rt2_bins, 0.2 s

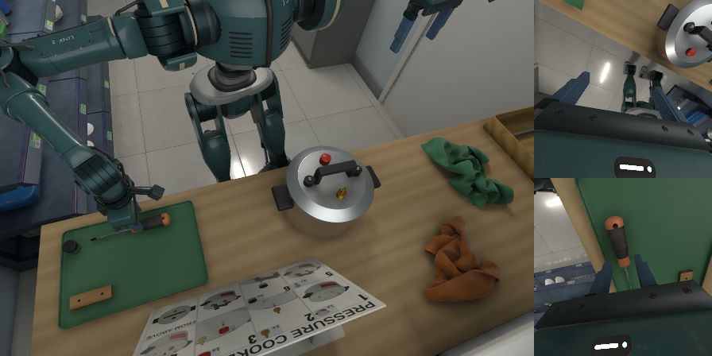R 306 -455 894, -1 0 -100, 98 -21 -1, 40. L 353 267 1209, 0 0 -100, 0 -100 0, 110. Base. Camera 677 -347 1552, -41 31 -86, 51 86 7

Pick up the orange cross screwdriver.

0 125 121 112 128 128 129 162 128 128 128 128 128 128 0 128 128 128
